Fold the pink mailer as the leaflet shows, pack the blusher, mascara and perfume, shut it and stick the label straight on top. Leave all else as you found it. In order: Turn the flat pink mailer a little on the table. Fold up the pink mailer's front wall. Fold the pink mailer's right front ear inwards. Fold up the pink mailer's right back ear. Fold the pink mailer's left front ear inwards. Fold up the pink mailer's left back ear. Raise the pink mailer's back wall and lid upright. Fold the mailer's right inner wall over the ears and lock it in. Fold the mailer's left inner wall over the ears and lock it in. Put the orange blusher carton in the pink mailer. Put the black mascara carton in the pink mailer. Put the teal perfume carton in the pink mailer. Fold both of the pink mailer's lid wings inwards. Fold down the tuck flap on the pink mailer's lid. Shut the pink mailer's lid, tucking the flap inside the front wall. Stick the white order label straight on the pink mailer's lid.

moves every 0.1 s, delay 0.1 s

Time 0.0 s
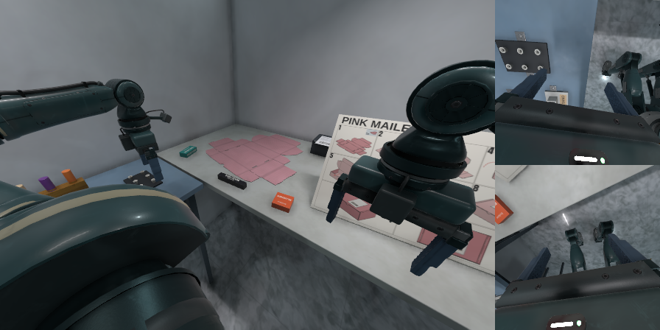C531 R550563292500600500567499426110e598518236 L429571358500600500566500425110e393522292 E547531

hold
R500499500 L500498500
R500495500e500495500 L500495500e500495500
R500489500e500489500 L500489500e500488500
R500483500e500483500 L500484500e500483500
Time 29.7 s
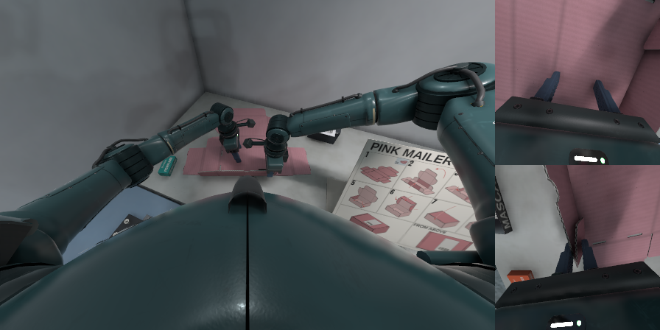C555 R521634331500600500501500600015e584542312 L493642361521598501499501400065e433579305 E500556

R500501501500500500540
R501501501500500500540
R501501501499500500540
R501502502499500500540
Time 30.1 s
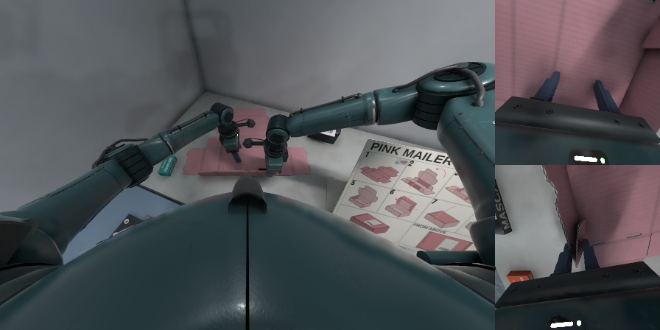C555 R521634331500600500501500600025e584542312 L493642361521598501499501400065e433579304 E500556

R500502502499500500536
hold
hold
hold
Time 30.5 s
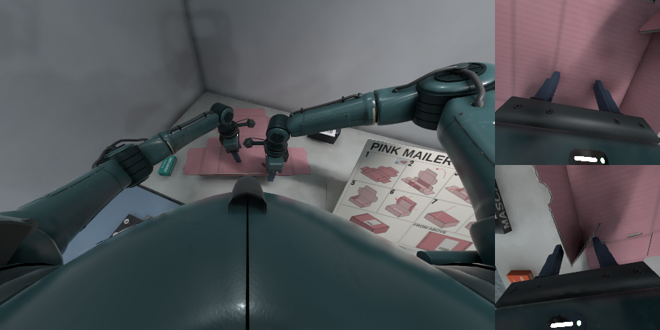C555 R521634331500600499501501600061e584542312 L493642361521598501499501400065e433579304 E500556

hold
hold
R501501503
R503501503
R505501504
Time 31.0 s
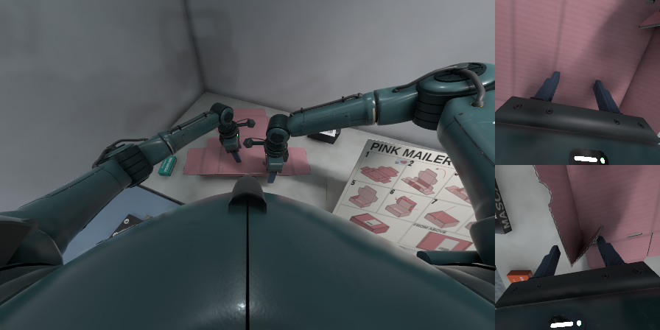C555 R521634331500600499501501600070e584542312 L493642361521598501499501400065e433579304 E500556

R510502505
R516502507500500500500
R523501507
R528501507
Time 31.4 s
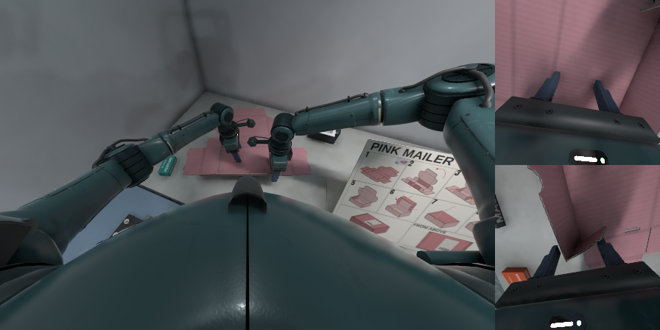C555 R526634333500600499501501600070e587542310 L493642361521598501499501400065e433579304 E500556

R530501511
R528500516500501500460e516495492
R522499525500508500460e508496496
R518499532500517500460
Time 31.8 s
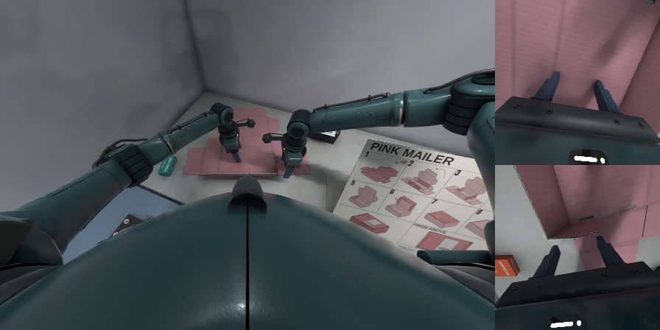C555 R537634337500600500502500600066e595541307 L493642361521598501499501400065e433579304 E500556

R515500536500529499460
R514499536500540499460
R514500535500546499461e488502506
R514500536501547498500
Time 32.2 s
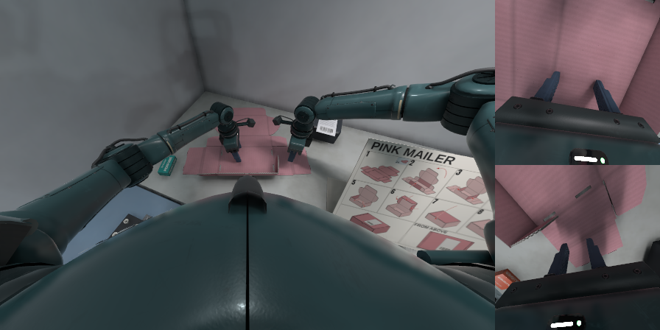C555 R545632350501600500541500591030e594541307 L493642361521598501499501400065e432579305 E500556

R512501535501546498500
R511504534501546499500
R509507535502545499500
R508509534502541499500e471514510
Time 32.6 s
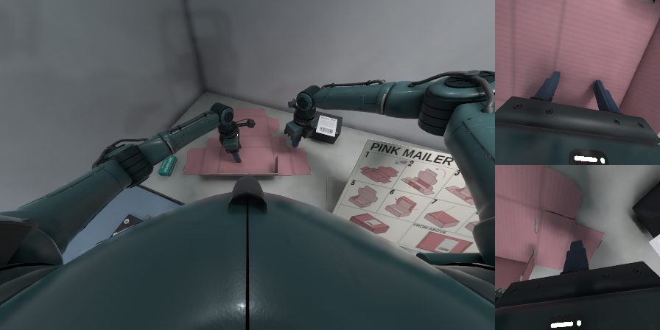C555 R550633364503600499590498544000e587545310 L493642361521598501499501400065e433579304 E500556

R504515527502530499500e471515507
R502519517501517499500
R500521509
R499519505501502500500
